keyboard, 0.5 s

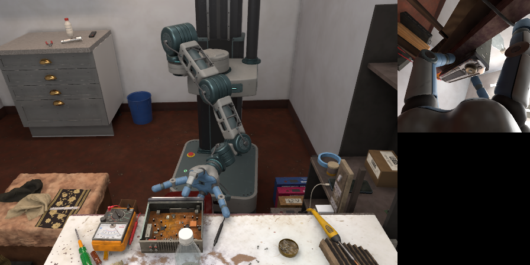R -62 632 639, -47 -1 -89, 1 -100 0, 59, tips 0 -39 157, 119 0 142, 0 39 157, -118 0 143. Camera 652, -2 52 85, 100 4 0

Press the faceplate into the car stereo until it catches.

> r4 w26 i9 q2 l1 index 1 0 -1 ring -1 0 -1
